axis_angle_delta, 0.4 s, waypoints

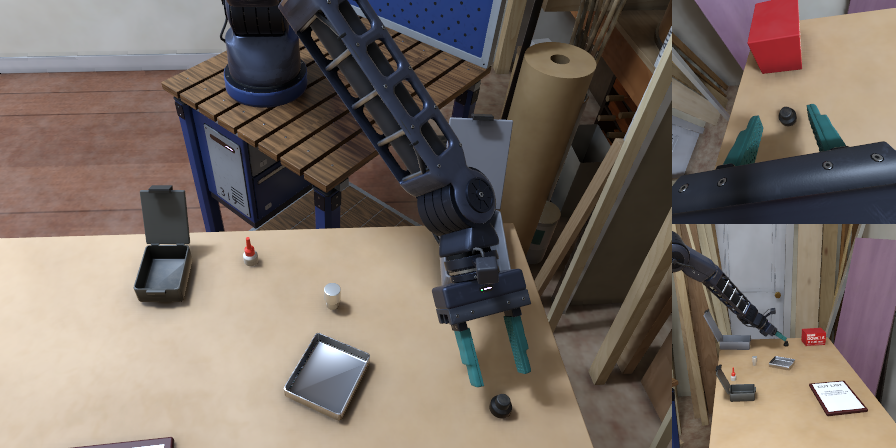R 506 770 55, 40 68 -61, 86 -51 0, 56. Camera 926 868 718, -51 -47 -72, -68 74 0

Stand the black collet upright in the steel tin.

position: 1.5 2.3 -3.8; rotation: -0.49 -0.17 0.86 0.1
